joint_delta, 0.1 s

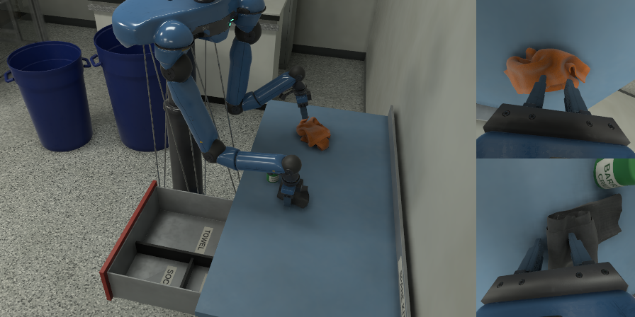R joints -15 17 86 14 -103 -1, 507 -45 214, -8 21 -97, -32 92 23, 50. L joints 43 -13 139 0 -110 -3, 293 411 310, 19 17 -97, -63 78 1, 37. Torso joints 734. Base. Camera 1107 -1212 1458, -46 63 -63, 79 61 2

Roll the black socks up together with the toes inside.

R505500487516512495487 L496502498498499503500 B500500500
